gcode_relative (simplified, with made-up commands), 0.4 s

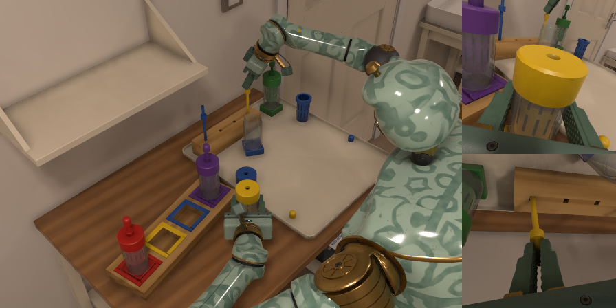R 716 -326 164, 42 9 -90, -22 98 0, 7. L 475 0 84, 60 -79 -14, -80 -60 0, 54. Base. Camera -66 707 1017, 48 -58 -66, -79 -61 -4

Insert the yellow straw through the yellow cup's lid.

T1 G91 G1 X-0.2 Y-0.4 Z31.3 A0.0 B0.0 C0.0 S0.0
T2 G91 G1 X0.0 Y0.0 Z0.0 A0.0 B0.0 C0.0 S43.9
